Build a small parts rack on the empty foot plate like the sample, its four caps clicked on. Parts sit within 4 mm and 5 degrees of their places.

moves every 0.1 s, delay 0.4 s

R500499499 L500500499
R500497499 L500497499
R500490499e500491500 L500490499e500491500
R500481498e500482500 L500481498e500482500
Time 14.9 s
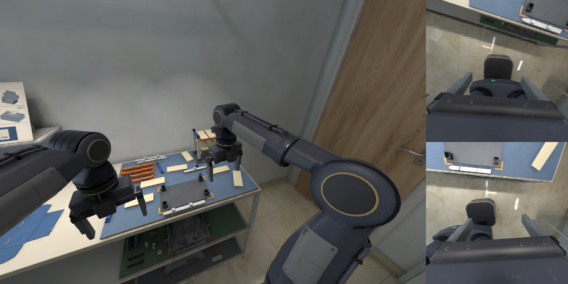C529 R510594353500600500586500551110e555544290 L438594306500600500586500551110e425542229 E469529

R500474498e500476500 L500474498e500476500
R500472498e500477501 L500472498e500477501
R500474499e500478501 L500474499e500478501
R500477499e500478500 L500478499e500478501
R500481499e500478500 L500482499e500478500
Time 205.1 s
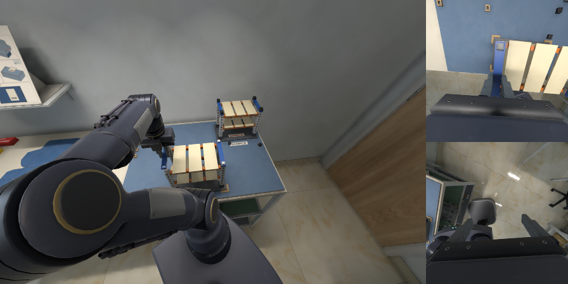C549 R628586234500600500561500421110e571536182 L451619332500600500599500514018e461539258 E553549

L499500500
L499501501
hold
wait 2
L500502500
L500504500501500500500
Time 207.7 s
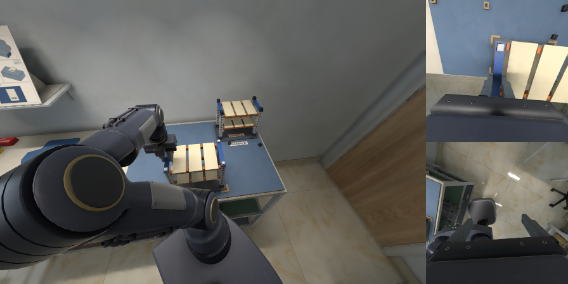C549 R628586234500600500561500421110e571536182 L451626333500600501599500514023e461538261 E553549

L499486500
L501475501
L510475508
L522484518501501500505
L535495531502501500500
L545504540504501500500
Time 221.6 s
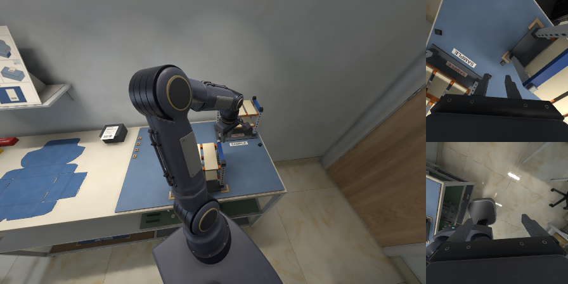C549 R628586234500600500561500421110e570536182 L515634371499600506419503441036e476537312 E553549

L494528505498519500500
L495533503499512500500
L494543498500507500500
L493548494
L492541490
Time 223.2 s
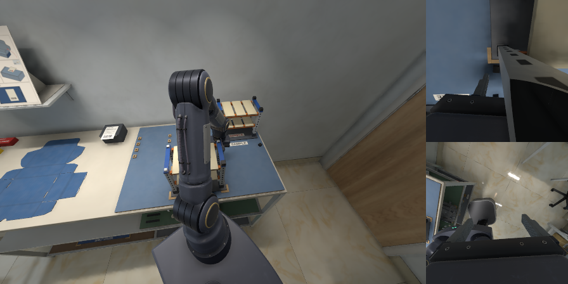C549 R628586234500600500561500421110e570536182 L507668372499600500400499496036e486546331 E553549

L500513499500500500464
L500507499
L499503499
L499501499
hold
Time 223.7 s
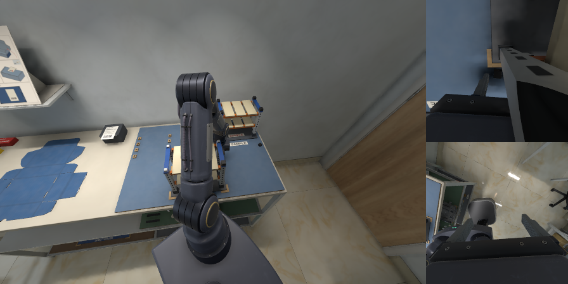C549 R628586234500600500561500421110e570536181 L507676372500600500400500496036e489551337 E553549

hold
hold
hold
hold
L500488501
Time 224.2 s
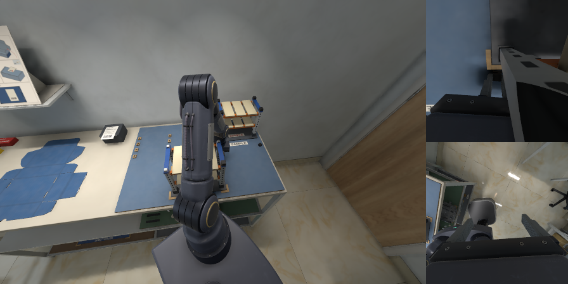C549 R628586234500600500561500421110e570536182 L508678372500600500400500496018e489551337 E553549

L502477503
L506469508
L507468511
L497470510500498500500
L483472505500495500500
L467471503500487500500
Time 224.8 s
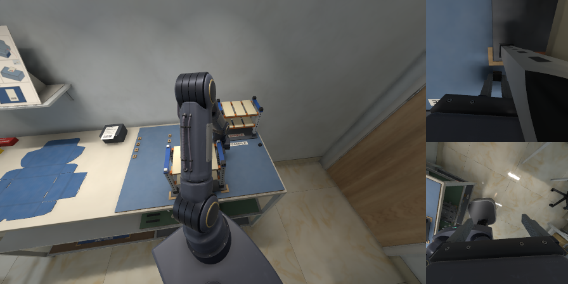C549 R628586234500600500561500421110e570536182 L509670374500600500400500496018e487548333 E553549

L456468504500479500500
L454469505500472500500
L456472504500468500500
L457471502500466501500
L458471497500466501500
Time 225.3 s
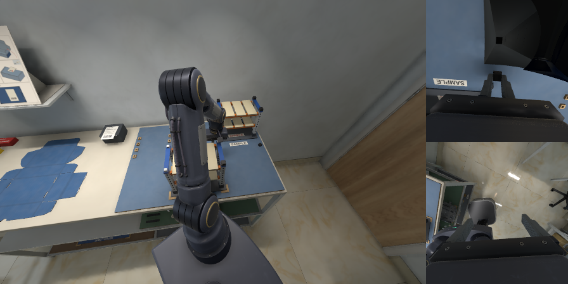C549 R628586234500600500561500421110e570536182 L498655378500600500402500479018e480542324 E553549

L458470492500466500500
L460470486500467500500
L462469481500467500500
L465470476499466501500
L469472472499467500500
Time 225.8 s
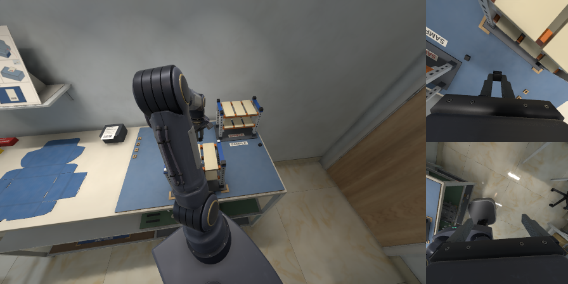C549 R628586234500600500561500421110e571536182 L477640377500600500430500428018e473538312 E553549

L470471468500466500500
L471471464500469500500
L470471461500471501500e488500454
L473476464499480501500
L478484470499489500500
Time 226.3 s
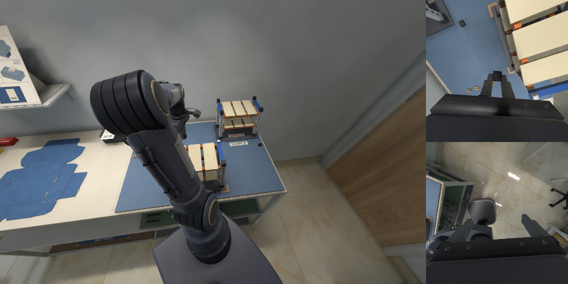C549 R628586234500600500561500421110e571536182 L460625365500600500483500402018e466534294 E553549

L486497482
L494508492
L499509498
L500504500
hold
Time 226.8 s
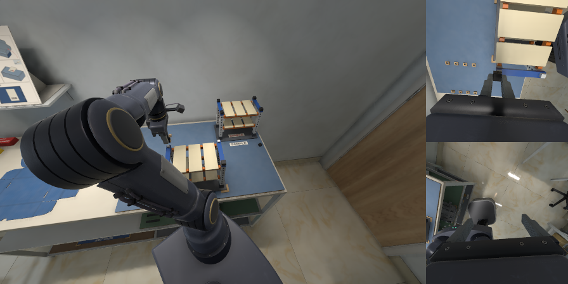C549 R628586234500600500561500421110e571536182 L448616350500600500514500401018e462535276 E553549

hold
L499504500501500500500
L499508500
L500509500
L500506500
L499505500
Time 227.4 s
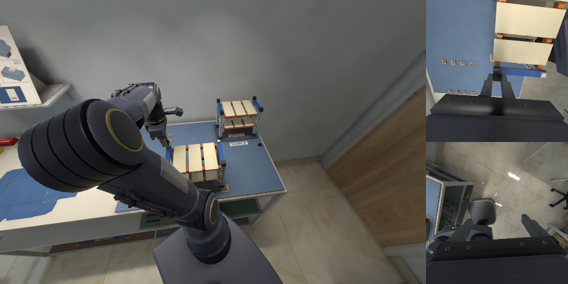C549 R628586234500600500561500421110e571536182 L447619349500600500513500401018e462535277 E553549

L499504499
L500504499
L500505500
L500505500
L500506499
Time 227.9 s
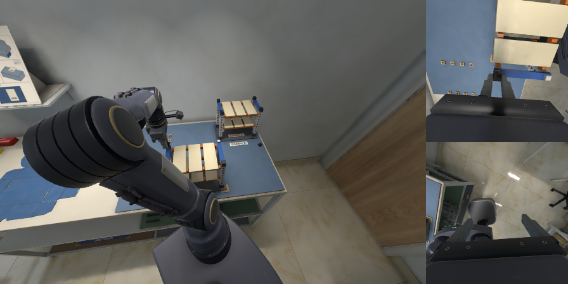C549 R628586234500600500561500421110e571536182 L447622349500600500513500401018e463534278 E553549

L500507499
L500510499
L499512499
L499513499
hold
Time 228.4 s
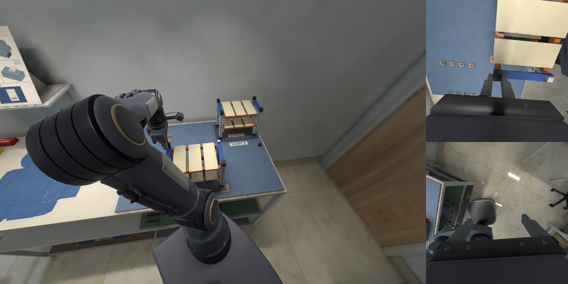C549 R628586234500600500561500421110e571536182 L447624350500600501514501401018e462534279 E553549

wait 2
L499509499
L499505499
L499503500
L500500500
L500498499
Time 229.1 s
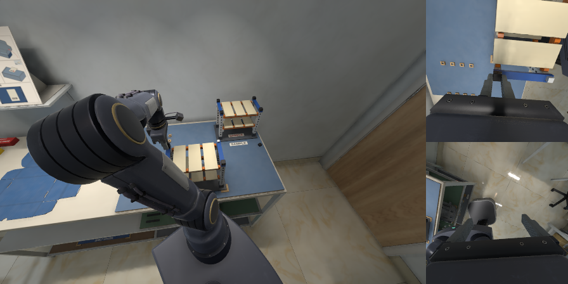C549 R628586234500600500561500421110e570536182 L447624350500600501513501401018e462534280 E553549

L499497499
hold
L499498499500499500500
hold
hold
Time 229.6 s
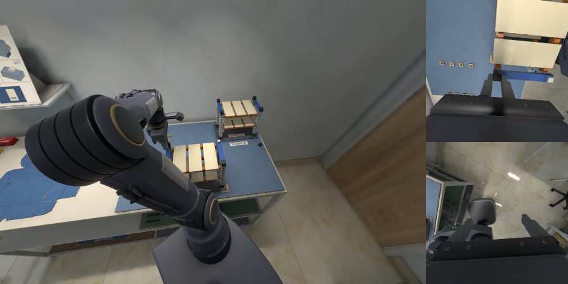C549 R628586234500600500561500421110e571536182 L447623349500600500513500401018e463534279 E553549

L500500500
L500501500500500500513
hold
L499500499
hold
hold
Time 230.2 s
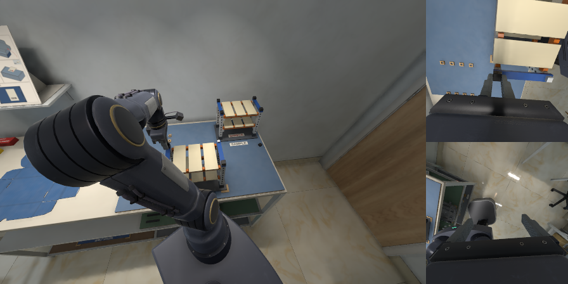C549 R628586234500600500561500421110e571536182 L447623349500600501514501401018e463534279 E553549

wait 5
L500500499
hold
hold
hold
L500487500
L502476501
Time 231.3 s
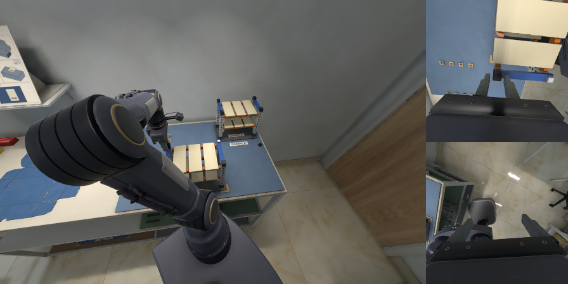C549 R628586234500600500561500421110e571536182 L447624349500600501514501401031e463534279 E553549

L510476507
L520486514500499500505
L533500525500494500500
L543511533500489500500
L547517536500483500500
L546519534500478500500
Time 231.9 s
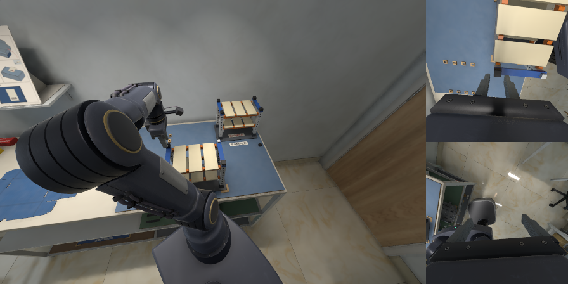C549 R628586234500600500561500421110e571536182 L450616351500600501514501401031e462535278 E553549

L545520532500474499500
L545520532501472499500
L544520532501471500500
L545520531500471500500
L547521529500471499500
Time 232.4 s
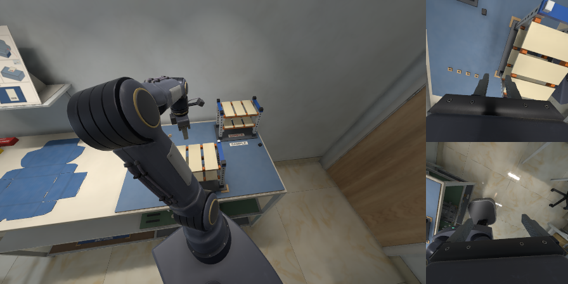C549 R628586234500600500561500421110e571536182 L472623368500600500540500409036e467535298 E553549

L550521526501470499500
L551522523501470500500
L553522520500469500500
L555522517500469500500
L557521513501469499500
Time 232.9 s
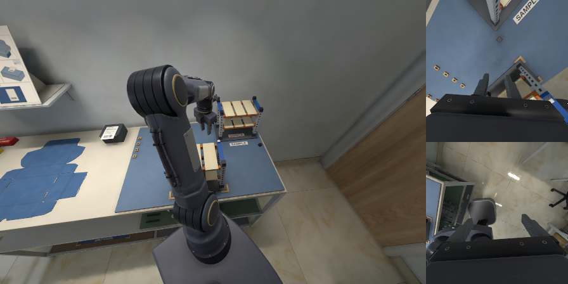C549 R628586234500600500561500421110e571536182 L495633384500600500580500439036e476540319 E553549

L558522510501468499500
L559522507501468500500
L559522505500469500500
L560522503500469500500
L560522503501471500500
